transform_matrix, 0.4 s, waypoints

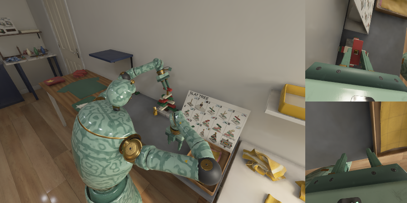R 393 -247 102, 0 0 -100, 21 -98 0, 59. L 660 128 253, 10 -49 -87, -98 -21 0, 28. Base. Camera -44 -625 789, 50 67 -55, 80 -60 -1
right matrix: 0.978 0.210 -0.003 0.393 0.210 -0.978 0.003 -0.247 -0.002 -0.004 -1.000 0.102; gripper: 0.059
left matrix: 0.188 -0.977 0.105 0.660 -0.846 -0.215 -0.488 0.128 0.499 0.003 -0.867 0.253; gripper: 0.028
base: 0.000 0.000 0.000

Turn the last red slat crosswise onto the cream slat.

left matrix: 0.188 -0.977 0.105 0.660 -0.846 -0.215 -0.489 0.127 0.500 0.003 -0.866 0.243; gripper: 0.023
